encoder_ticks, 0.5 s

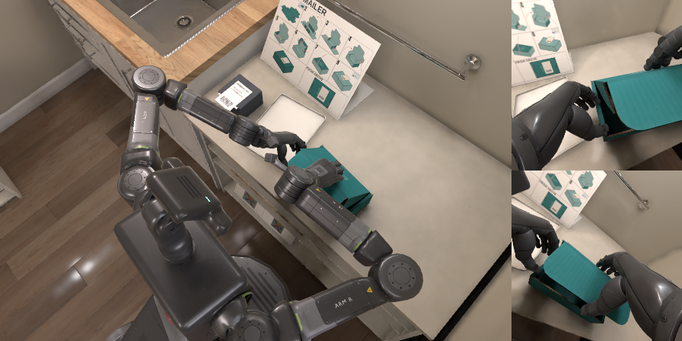R joints 92 21 -82 121 48 -99 89, 443 0 939, 9 0 -100, 99 6 9, 87, tips 15 -3 124, 21 100 125, 4 97 125, -13 96 121, -27 94 107. L joints 95 59 -104 125 46 -45 100, 461 121 868, -1 -52 -85, -100 -6 5, 45, tips 16 -17 125, 21 -77 126, 4 -77 125, -13 -78 122, -27 -79 110. Torso joints 228. Base. Camera 65 -318 1979, 22 40 -89, 78 -63 -9
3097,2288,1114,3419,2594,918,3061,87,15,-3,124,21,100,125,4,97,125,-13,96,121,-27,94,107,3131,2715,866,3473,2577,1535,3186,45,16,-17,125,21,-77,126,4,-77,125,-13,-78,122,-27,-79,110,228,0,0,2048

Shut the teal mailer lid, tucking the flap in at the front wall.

3085,2289,1069,3454,2483,918,3098,65,15,7,125,21,92,126,4,90,125,-13,93,121,-28,91,109,3121,2712,862,3469,2563,1536,3190,44,9,-19,124,21,-78,126,4,-77,125,-13,-78,122,-28,-79,109,227,0,0,2048
